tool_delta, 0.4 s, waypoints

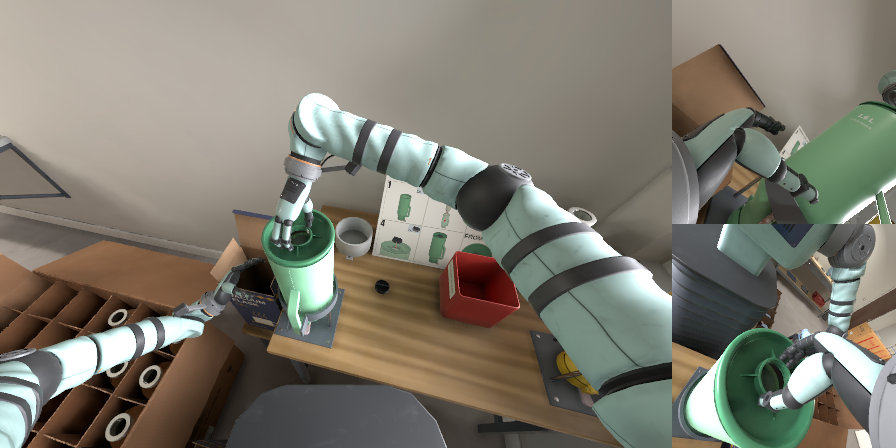R -74 369 295, 0 100 0, -53 0 -84, 48, tips 13 7 105, 18 68 105, 3 67 105. L -205 551 305, 95 -31 -5, -3 5 -100, 81, tips 13 11 103, 17 -85 105, 3 -90 105. Base. Head 0 45. Camera 734, 0 75 66, 100 0 0

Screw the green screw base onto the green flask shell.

R499500502500501543485t500523497i500485498m500492499 Lt500499500i500496499m500500500 B500500500
